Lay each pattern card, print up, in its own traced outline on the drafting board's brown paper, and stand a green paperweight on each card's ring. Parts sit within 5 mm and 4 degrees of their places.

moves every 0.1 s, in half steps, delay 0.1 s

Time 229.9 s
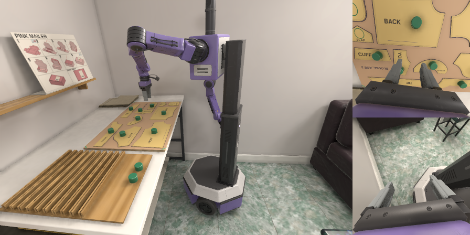C524 R618707586551575458456481412094e569584607 L443589533499600501472500404048e455494460

L508500339499508498500
L509502341499508498500
L510502343499508498500
L510504345497508499500e667670380
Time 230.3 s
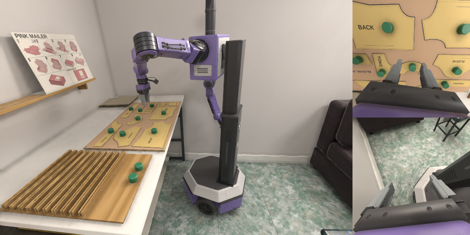C524 R618707586551575458456481412094e568584607 L444589508500600501468501405048e469503434

L509504347498508501500e677672415
L508504344497508499500e674648449
L506504340496508500500
L507504335496508500500
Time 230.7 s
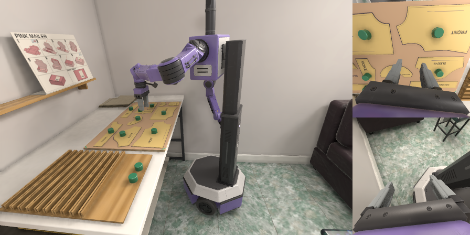C524 R618707586551575458456481412094e568584607 L445589486500600502464502407048e495528418

L508504335496508500500
L508502335496508500500e615550507
L508502335496508500500e596542513
L507502335497508499500e580536515
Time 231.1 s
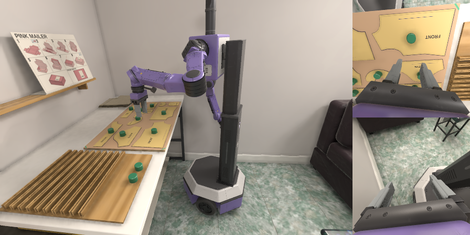C524 R618707586551575458456481412094e569584607 L445589462500600501460501408048e517540417

L507502337497506499500e562528516
L507502337497506499500e547524515
L507502337497508499500e535508507
L507502337497508499500e522494500
